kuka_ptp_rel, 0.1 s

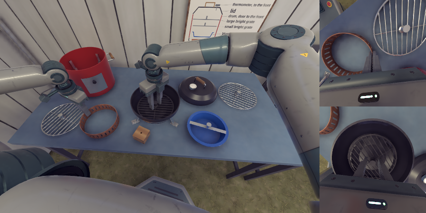R joints 97 -4 -103 91 -84 76 34, 507 158 84, 0 0 -100, 87 -50 0, 40. L joints 119 90 -134 126 81 -78 26, 386 503 33, 0 0 -100, 18 98 0, 3. Torso joints 582. Camera 126 25 581, 59 17 -79, 28 -96 0

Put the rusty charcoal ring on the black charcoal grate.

R: PTP_REL {A1 0.26, A2 0.00, A3 0.23, A4 0.01, A5 0.26, A6 0.22, A7 -0.03}
L: PTP_REL {A1 0.41, A2 0.23, A3 0.47, A4 0.14, A5 0.41, A6 -0.79, A7 -0.15}
L: GRIP(0.2)
